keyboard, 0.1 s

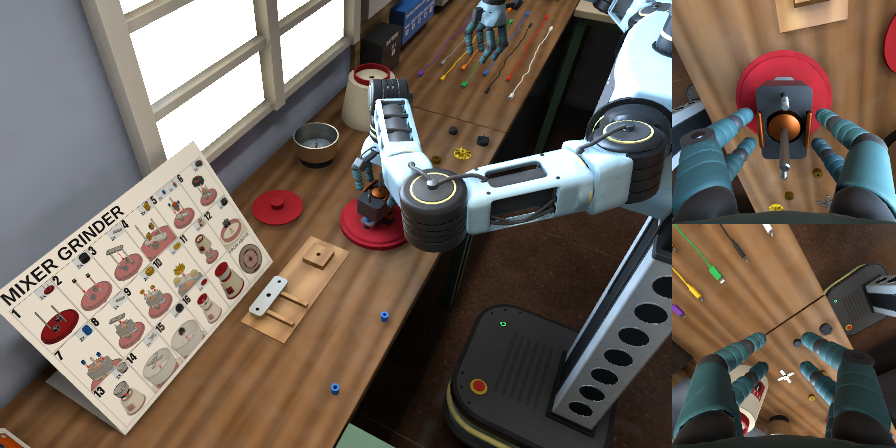R 382 614 1255, 0 100 0, 44 0 -90, 36, tips 19 -26 131, 19 26 131, -19 26 131, -19 -26 131. L 93 708 822, -1 100 0, -77 0 63, 64, tips 19 40 131, 19 -40 131, -19 -40 131, -19 40 131. Base. Camera 815, 0 70 71, 100 0 0

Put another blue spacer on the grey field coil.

L> d1 r16 s7 x24 thumb 0 -3 0 index 0 3 0 middle 0 3 0 ring 0 -3 0
